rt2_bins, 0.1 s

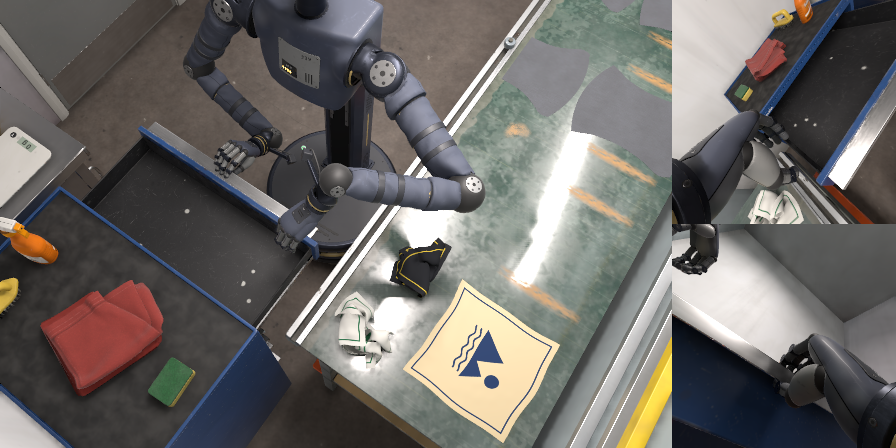R 396 -77 119, 100 -4 -6, 6 0 100, 13, tips 16 34 123, 21 61 124, 4 62 123, -12 62 122, -28 63 109. L 468 220 252, 0 0 -100, -89 46 0, 46, tips 14 -17 125, 21 -77 125, 4 -77 125, -12 -78 121, -27 -80 109. Base. Camera 852 605 1581, -31 -22 -92, -54 84 -2

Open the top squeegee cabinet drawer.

0 128 128 128 128 128 128 255 128 121 130 128 131 129 128 129 129 128 129 128 128 128 128 128 128 128 128 128 128 134 128 128 128 128 128 128 128 128 128 128 128 128 128 128 128 128 128 128
